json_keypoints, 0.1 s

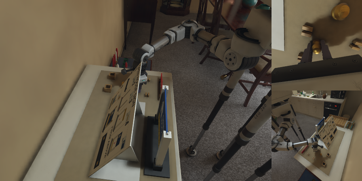R 676 -67 28, 1 0 -100, 49 -87 0, 25. Base. Camera 654 683 698, 3 -74 -67, -99 -9 5
{"arm": {"points": [675.0, -66.7, 147.7, 664.8, -47.2, 27.6, 686.5, -86.2, 27.7]}, "base": [0.0, 0.0, 0.000]}

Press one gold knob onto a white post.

{"arm": {"points": [675.0, -66.8, 153.5, 670.7, -57.9, 33.5, 680.4, -75.4, 33.5]}, "base": [0.1, 0.0, 0.000]}
